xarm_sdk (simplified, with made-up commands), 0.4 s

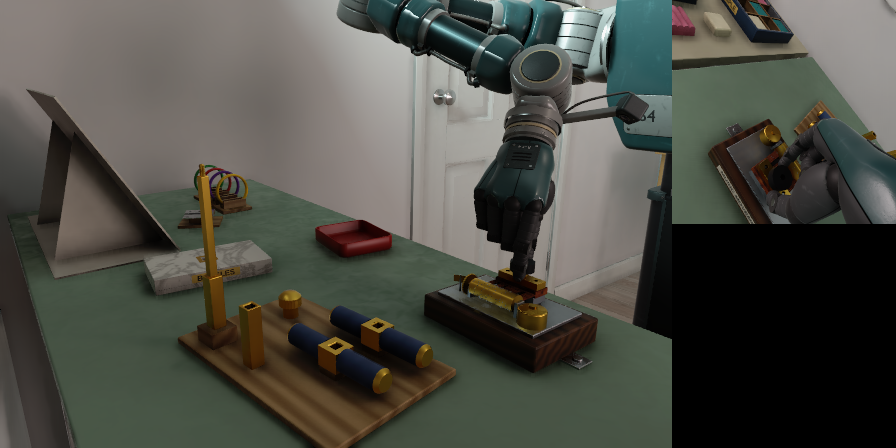R 401 6 917, -1 0 -100, 91 42 -1, 16, tips 14 26 124, 16 68 125, 7 45 63, -10 43 56, -22 42 51. Base. Camera 905 354 1143, -55 -79 -29, -82 58 -2
arm.set_servo_cartesian([401.2, 5.9, 916.9, -179.6, 0.0, 114.7])
arm.set_gripper_position(141)
arm.move_thumb(13.9, 25.6, 124.4)
arm.move_index(15.6, 68.1, 125.4)
arm.move_middle(6.7, 45.0, 62.9)
arm.move_ring(-10.3, 43.2, 56.0)
arm.move_little(-22.1, 41.9, 50.9)
base.move(0.0, 0.0, 0.0)

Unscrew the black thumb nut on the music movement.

arm.set_servo_cartesian([400.3, 8.2, 917.5, -180.0, 0.0, 61.2])
arm.set_gripper_position(212)
arm.move_thumb(15.0, 19.3, 124.5)
arm.move_index(14.8, 73.2, 125.3)
arm.move_middle(6.7, 43.7, 72.3)
arm.move_ring(-10.2, 40.0, 64.0)
arm.move_little(-21.1, 38.8, 58.3)
base.move(0.0, -0.1, 0.0)
